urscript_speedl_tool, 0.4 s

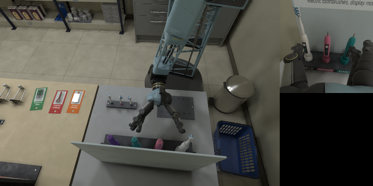R 64 651 221, -3 9 -100, -100 0 3, 152, tips 0 -90 177, 30 116 164, 0 90 178, -30 117 163. Camera 803, -3 85 52, 100 3 0

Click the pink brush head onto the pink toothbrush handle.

speedl(in_tool([0.010, 0.001, -0.025, -0.06, -0.05, 0.06]), a=5)
rq_move(14)
set_thumb([0.000, 0.020, 0.001])
set_index([0.000, 0.004, -0.004])
set_middle([0.000, -0.025, 0.002])
set_ring([0.000, 0.003, -0.001])
